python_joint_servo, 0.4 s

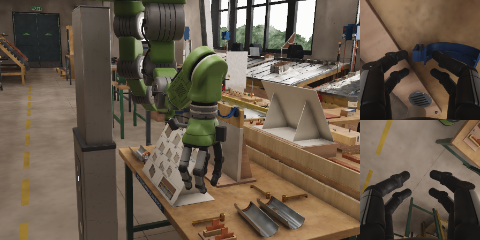R joints 97 -22 83 53 117 152 -15, 30 -590 337, 0 0 -100, 82 57 0, 33, tips 18 -24 146, 18 25 147, -18 24 147, -18 -24 146. L joints 47 2 26 48 162 88 75, 390 474 44, 12 -7 -99, -85 51 -14, 40, tips 18 28 147, 18 -28 147, -18 -28 146, -18 28 147. Torso joints 815. Base. Camera -300 -1245 647, 38 90 -22, 92 -38 2
right.servo_j([1.699, -0.379, 1.448, 0.927, 2.041, 2.645, -0.268])
right.gripper.move(0.033)
right.move_thumb(0.018, -0.024, 0.146)
right.move_index(0.018, 0.025, 0.147)
right.move_middle(-0.018, 0.024, 0.147)
right.move_ring(-0.018, -0.024, 0.146)
left.servo_j([0.812, 0.039, 0.454, 0.831, 2.831, 1.537, 1.307])
left.gripper.move(0.040)
left.move_thumb(0.018, 0.028, 0.147)
left.move_index(0.018, -0.028, 0.147)
left.move_middle(-0.018, -0.028, 0.146)
left.move_ring(-0.018, 0.028, 0.147)
torso.move(0.815)
base.move(0.000, 0.000, 0.000)

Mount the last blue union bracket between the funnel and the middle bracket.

right.move_thumb(0.018, -0.025, 0.146)
left.servo_j([0.812, 0.038, 0.455, 0.833, 2.831, 1.537, 1.307])
left.gripper.move(0.018)
left.move_thumb(0.018, 0.015, 0.147)
left.move_index(0.018, -0.016, 0.147)
left.move_middle(-0.018, -0.016, 0.147)
left.move_ring(-0.018, 0.015, 0.147)
